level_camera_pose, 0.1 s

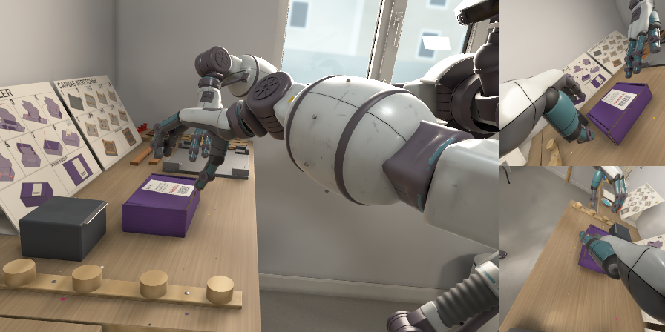R -82 257 1021, 10 99 12, -17 13 -98, 34, tips 73 128 92, 37 177 119, 7 187 129. L -111 217 698, -39 90 20, 79 44 -44, 83, tips 21 -7 153, 30 -110 155, 5 -110 155. Base. Camera 1227, 3 28 96, 99 -10 0
R480564505510599512483513402034t500500500i500500500m500500500 L472554425461590520579544456083t500500500i500500500m500500500 B500500500

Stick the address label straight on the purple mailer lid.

R479557516511599512483514402035m499503497 L469548413465591523576542450102t500511500i500489500m501490500
